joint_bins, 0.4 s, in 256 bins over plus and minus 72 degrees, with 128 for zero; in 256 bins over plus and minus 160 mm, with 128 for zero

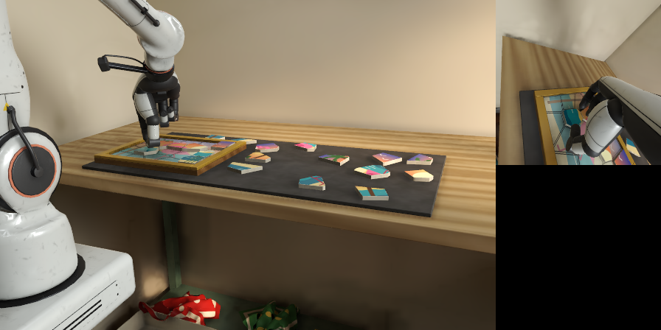R joints 6 -6 129 32 47 -90, 508 72 36, -1 1 -100, 74 67 0, 27, tips 24 33 154, 24 101 156, 9 62 105, -14 58 93, -30 56 84. Torso joints 358. Camera -385 -569 309, 88 38 -29, 39 -92 -3

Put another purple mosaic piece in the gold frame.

140 138 117 126 136 118 55 127 126 130 127 130 130 128 128 128 128 128 128 128 128 128 128
